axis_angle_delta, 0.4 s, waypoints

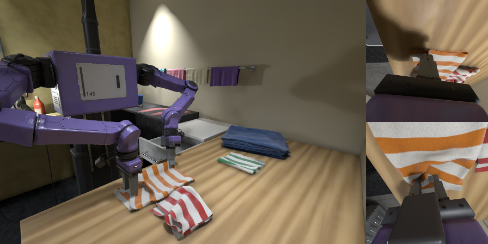R 404 -54 840, 0 0 -100, 100 -2 0, 34. L 383 163 851, 26 -25 -93, 96 -1 27, 2. Base. Camera 898 -303 1230, -66 70 -26, 73 69 1

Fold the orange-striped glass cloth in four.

right position: 0.0 0.0 0.0; rotation: 0.14 0.99 -0.01 0.1; gripper: 0.0
left position: 0.0 0.0 0.0; gripper: 0.0
